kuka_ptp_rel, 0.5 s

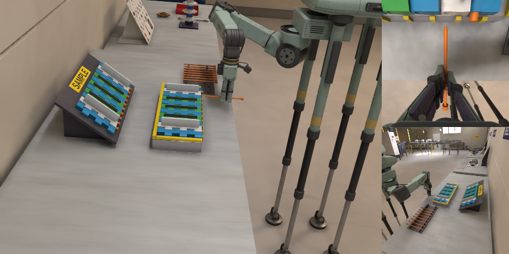R joints 34 107 -78 131 -70 88 -81, 510 201 48, 0 0 -100, -2 -100 0, 4. Torso joints 618. Base. Camera 716 1834 769, -4 -88 -47, -100 1 7

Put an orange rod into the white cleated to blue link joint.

PTP_REL {A1 0.14, A2 -0.31, A3 -0.70, A4 -1.92, A5 -0.61, A6 0.33, A7 -1.63}
GRIP(0.0)
